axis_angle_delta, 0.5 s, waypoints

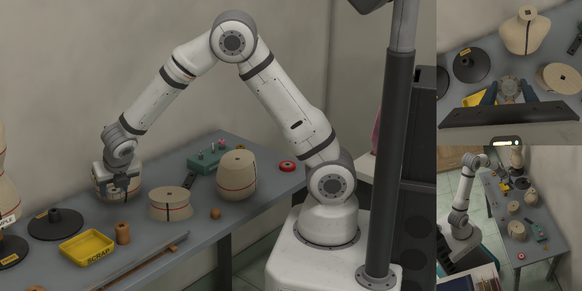R 618 46 128, 35 -36 -87, -71 -71 1, 49. Base. Camera -137 1316 984, 30 -84 -45, -94 -33 -2

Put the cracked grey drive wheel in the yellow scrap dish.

position: 2.8 10.2 -4.9; rotation: 0.02 0.01 1.00 17.6; gripper: 4.0
base: 0.0 0.0 0.0
